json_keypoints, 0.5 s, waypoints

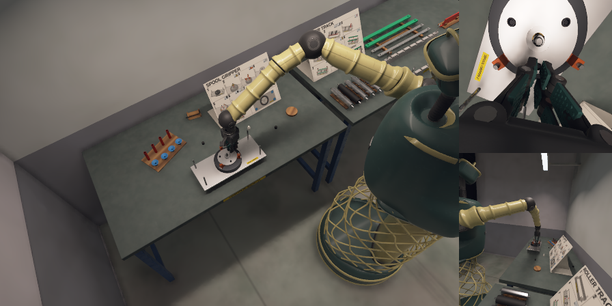R 814 165 960, 1 -1 -100, 95 -31 1, 8. Base. Camera 266 916 2289, 34 -44 -83, -88 -47 -11
{"arm": {"points": [813.2, 166.0, 1079.6, 801.2, 169.4, 959.5, 827.5, 160.9, 959.8]}, "base": [0.0, 0.0, 0.000]}

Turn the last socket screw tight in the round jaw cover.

{"arm": {"points": [805.0, 176.5, 1080.2, 803.5, 184.9, 960.1, 807.3, 165.3, 960.3]}}
